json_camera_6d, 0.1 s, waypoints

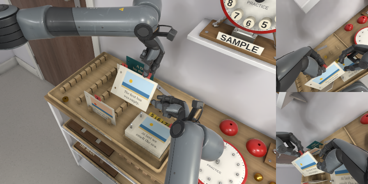R 65 31 689, -81 -31 50, 56 -18 81, 18, tips 17 30 123, 25 64 125, 6 64 125, -13 40 66. L 30 -62 691, -30 87 40, -50 21 -84, 0, tips 17 -41 123, 24 -54 124, 6 -54 124, -14 -42 56. Base. Camera 727, 2 -66 -75
{"right": {"position": [0.065, 0.031, 0.689], "rotation": [0.156, -0.935, -0.320, 0.561, -0.183, 0.808], "gripper": 0.018, "thumb": [0.017, 0.030, 0.123], "index": [0.025, 0.064, 0.125], "middle": [0.006, 0.064, 0.125], "ring": [-0.013, 0.040, 0.066]}, "left": {"position": [0.030, -0.062, 0.691], "rotation": [0.810, 0.454, -0.370, -0.501, 0.210, -0.840], "gripper": 0.000, "thumb": [0.017, -0.041, 0.123], "index": [0.024, -0.054, 0.124], "middle": [0.006, -0.054, 0.124], "ring": [-0.014, -0.042, 0.056]}, "base": [0.000, 0.000, 0.000]}

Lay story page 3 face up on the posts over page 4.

{"right": {"position": [0.060, 0.029, 0.689], "rotation": [0.162, -0.937, -0.308, 0.540, -0.177, 0.823], "gripper": 0.019, "thumb": [0.017, 0.029, 0.123], "index": [0.025, 0.065, 0.125], "middle": [0.006, 0.065, 0.125], "ring": [-0.013, 0.040, 0.066]}, "left": {"position": [0.030, -0.062, 0.691], "rotation": [0.810, 0.455, -0.370, -0.501, 0.209, -0.840], "gripper": 0.000, "thumb": [0.022, -0.071, 0.107], "index": [0.023, -0.038, 0.117], "middle": [0.006, -0.040, 0.116], "ring": [-0.013, -0.042, 0.056]}, "base": [0.000, 0.000, 0.001]}
